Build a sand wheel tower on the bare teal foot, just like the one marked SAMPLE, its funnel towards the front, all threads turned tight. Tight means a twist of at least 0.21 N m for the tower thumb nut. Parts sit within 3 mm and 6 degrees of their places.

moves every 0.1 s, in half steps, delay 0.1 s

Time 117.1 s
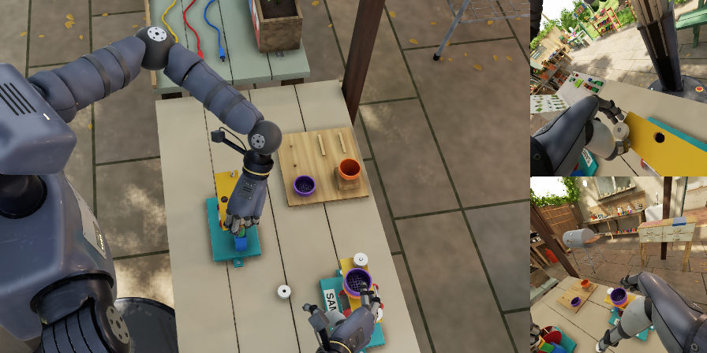C559 R540774347475564572595500533096t515488623i521606624m504606625r487607622l472604602e479737241 L492806407499600501527499596035t515478625i524428625m506428625r490460564l478461558e445740475

L500498500498406498500l501500502
L500498498498414498500
L500500498498424500500
L500498498498430500500e476502513
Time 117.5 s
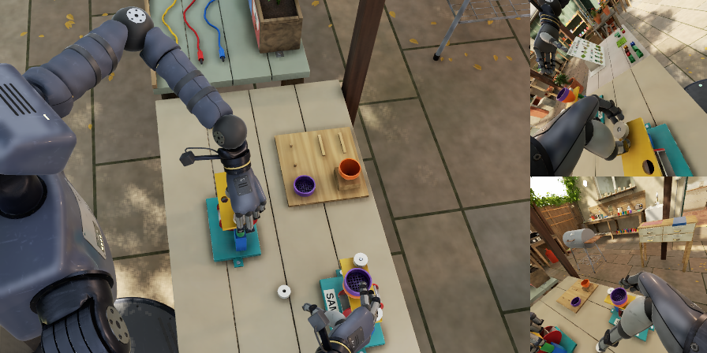C559 R540774347475564572594500533096t515488623i521606624m504606625r487607622l472604602e480737241 L492806407500600501460499592035t515478625i524428625m506428625r490460566l479461560e433736484

L500500500500430500500
L500500500500426500500t500494500i500506500m500505500e474556500
L502500500500418500500i500509500e475580490
L502500502500408500500t500495500i500504500m500505500
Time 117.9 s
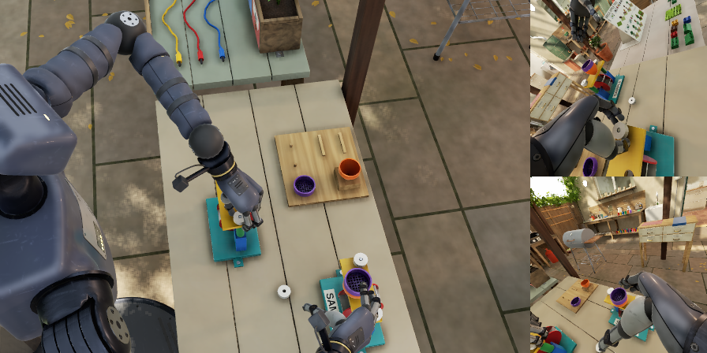C559 R540774347475564572595500533096t515488623i521606624m504606625r487607622l472604602e480737241 L492806407499600500419499559030t515476625i524431625m506431625r490460566l479461560e428741486

L504498503500398498500t500501499i500504500m500505500
L504498501502410498500t500497499i499501500m500501500
L502500500502450498500t501489497i499505499m500504498r500500498l500500498
Lt502481495i498507498m499507497r500500497
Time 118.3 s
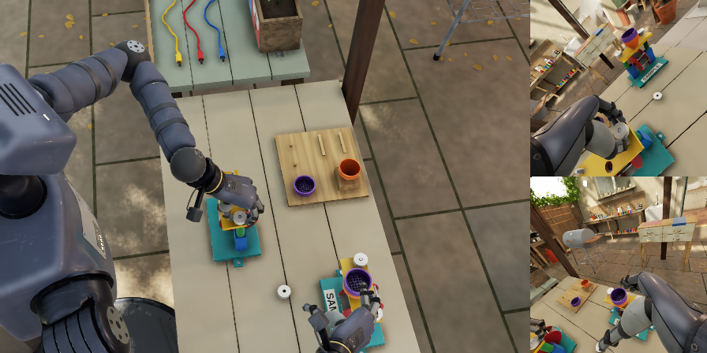C559 R540774347475564572595500533096t515488623i521606624m504606625r487607622l472604602e480737241 L492806407500600500400500498026t514475624i524435625m506433626r490460566l479461560e429756480

Lt504478494i499508498m499508497l501500497
Lr500500497
L502500502500520502500i499509497r500500497l501500497
L502502500500564502500t502481494m500508497r500500497e479454533
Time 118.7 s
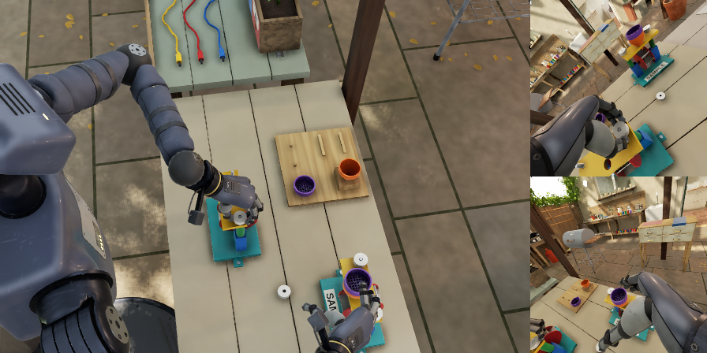C559 R540774347475564572595500533096t515488623i521606624m504606625r487607622l472604602e480737241 L492806407500600500400500497023t515472624i524435625m506434625r490460562l479461557e430758478

L500502500500594500500i498509497r500500497l500500498
L498502500500596500500r500500497l500500498
L500500498500586500500
L500500498498576500500t500482495r500499498l500499498
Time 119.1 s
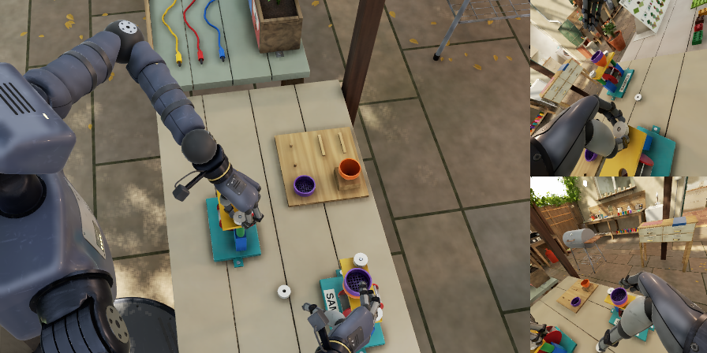C559 R540774347475564572595500533096t515488623i521606624m504606625r487607622l472604602e480737241 L492806407500600501417499556022t516472624i524435625m505434625r491460559l479461554e426747485

L500500498498572500500
L500500500500570500500
L502500498500572500500t500481494r499499499l500499499
L500500498500578500500
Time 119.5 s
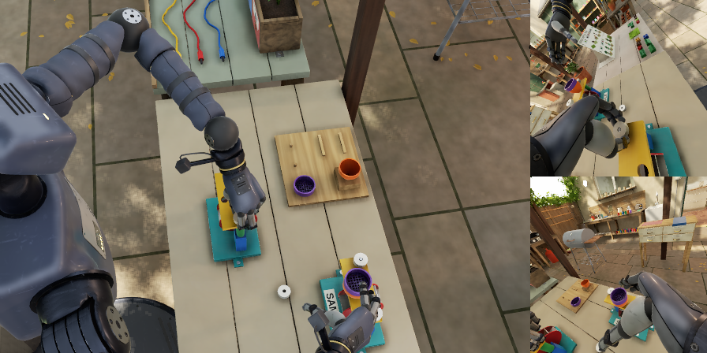C559 R540774347475564572595500533096t515488623i521606624m504606625r487607622l472604602e480737241 L492806407500600501458499591022t516472624i524436625m505435625r491459557l479460552e431738486

L500500498498584500500
L500502498500596502500t499481494r500498499l500499499
L500502498500606502500
L498500498500612500500e576500436
